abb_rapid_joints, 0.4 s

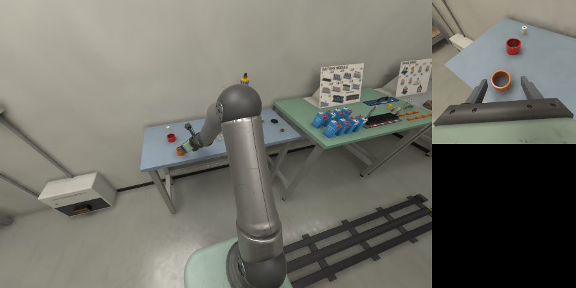R joints 0 32 6 114 110 25 41, 637 146 811, 59 48 -64, 63 -77 0, 73. Torso joints 380. Base. Camera 12 128 1396, 70 -20 -69, -27 -96 0
MoveAbsJ [0.5,32.2,6.2,113.9,110.4,24.9,41.3], vmax, fine, tool0;
g_MoveTo 73.4;
Set_torso [379.8];
Set_base [0.0,0.0,0.0];

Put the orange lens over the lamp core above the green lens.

MoveAbsJ [-0.8,33.2,6.2,113.7,113.5,25.2,38.8], vmax, fine, tool0;
